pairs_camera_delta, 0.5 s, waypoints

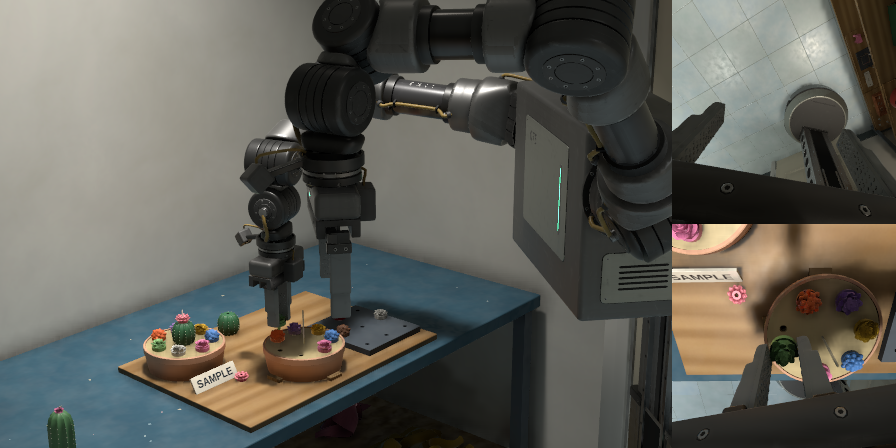R -102 165 1999, 2 95 31, 50 -28 82, 26. L -2 68 1233, 2 95 31, -11 -31 95, 110. Camera 897, -2 -95 -31

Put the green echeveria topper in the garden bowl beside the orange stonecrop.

R: position x=+1 y=+29 z=+9 grip=-3 | L: position x=+0 y=+0 z=+0 rotation rx=+0.0 ry=-0.1 rz=+0.0
